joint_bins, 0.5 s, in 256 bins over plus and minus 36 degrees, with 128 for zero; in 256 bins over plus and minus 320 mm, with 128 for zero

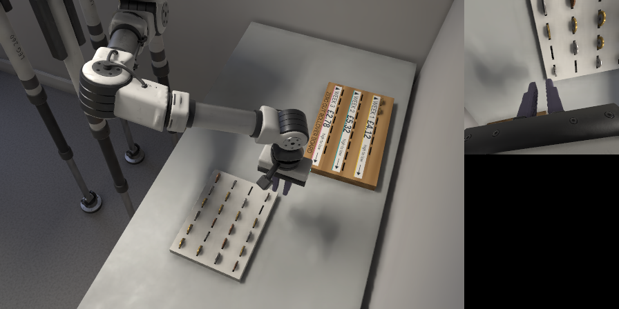R joints 67 105 -102 103 -77 74 115, 720 -150 86, 0 1 -100, -99 -13 0, 16. Torso joints 608. Base. Camera 897 -682 978, -30 51 -81, 86 51 0

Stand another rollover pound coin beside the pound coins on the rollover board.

150 118 120 120 119 125 101 36 128 128 128 128
